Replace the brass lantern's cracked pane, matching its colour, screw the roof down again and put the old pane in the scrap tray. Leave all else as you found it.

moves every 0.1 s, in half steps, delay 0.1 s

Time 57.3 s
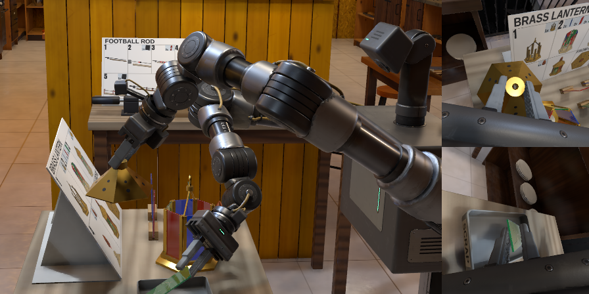C516 R483669587445552434439421489018e494603686 L448615601444580522537500593029e530566542

hold
R501500502500500500524
hold
hold
hold
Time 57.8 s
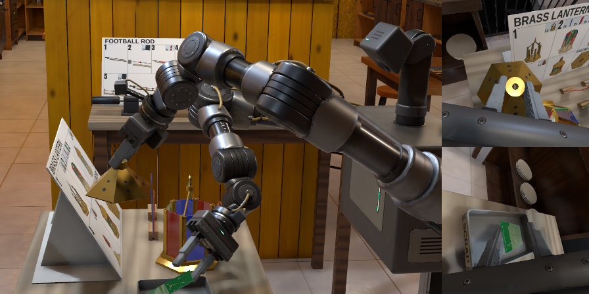C516 R483670587445552434439421489042e494603686 L448615600444580522537500593029e530566542

R500498500500500500522
hold
hold
R502500499
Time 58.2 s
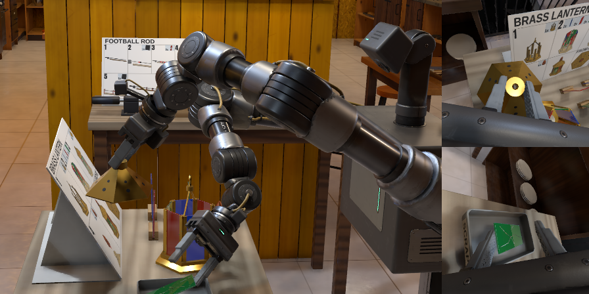C516 R483669587445552434439421489064e494603686 L448615600444580522537500593029e530566542

R502500499500500500516
hold
hold
hold
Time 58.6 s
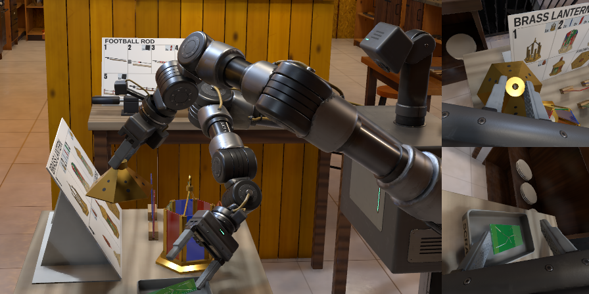C516 R483670587445552434439421489080e494603686 L448615600444580522537500593029e530566542

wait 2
R514492503
R528480506
R527450509502500499500
R517426515502502496500e523408495
R504416540510504486500
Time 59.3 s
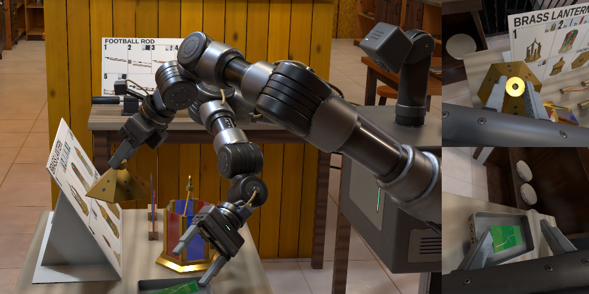C516 R487664588445552435439422488080e496594685 L448615600444580522537500593029e530566542

R500424568516508476497
R496432592519510469507
R496440604519512467490
R494446607518512468495
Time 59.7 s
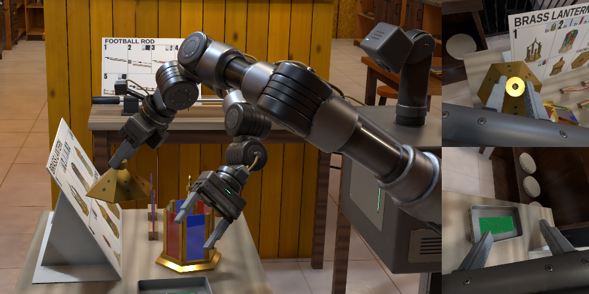C516 R487650602451566443427433485077e504575698 L449615600444580522537500593029e530566542

R495448609518510468491e545450602
R493458610516508469500e543468603
R491466614513508468488e540482602
R491480614510506470500e535502601
